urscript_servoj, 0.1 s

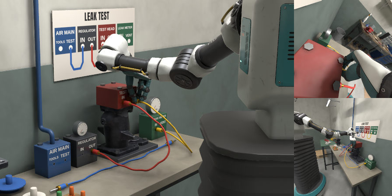R joints 31 50 53 6 -108 106, 305 -719 1018, -1 1 -100, -78 -62 0, 7, tips 12 36 124, 25 58 127, 7 59 127, -10 42 57, -22 41 52. Torso joints 452. Base. Camera 276 978 1411, 0 -97 -22, -100 0 1
servoj([0.5388, 0.8811, 0.9260, 0.1081, -1.8923, 1.8554])
rq_move(236)
set_thumb([0.012, 0.036, 0.124])
set_index([0.025, 0.058, 0.127])
set_middle([0.007, 0.059, 0.127])
set_ring([-0.010, 0.042, 0.057])
set_little([-0.022, 0.041, 0.052])
set_torso([0.452])
set_base([0.000, 0.000, 0.0000])

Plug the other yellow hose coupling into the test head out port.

servoj([0.5396, 0.8816, 0.9220, 0.1035, -1.8896, 1.8491])
rq_move(185)
set_thumb([0.015, 0.023, 0.125])
set_index([0.024, 0.071, 0.126])
set_middle([0.007, 0.070, 0.126])
set_ring([-0.010, 0.040, 0.065])
set_little([-0.021, 0.039, 0.059])
